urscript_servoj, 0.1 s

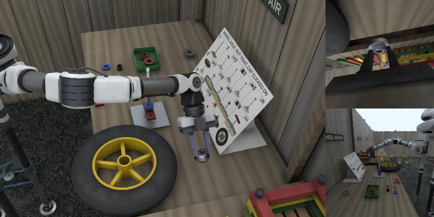R joints 48 109 -117 80 -104 83 -64, 837 -278 934, 8 -64 -76, 99 12 1, 33. Torso joints 640. Base. Camera 578 -919 1823, 14 69 -71, 98 -19 1
servoj([0.8426, 1.9064, -2.0428, 1.4040, -1.8069, 1.4497, -1.1152])
rq_move(178)
set_torso([0.640])
set_base([0.000, 0.000, 0.0000])

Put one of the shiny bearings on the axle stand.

servoj([0.9177, 1.9386, -1.8971, 1.5902, -1.8465, 1.5240, -1.1348])
rq_move(255)
set_base([0.000, 0.000, 0.0002])
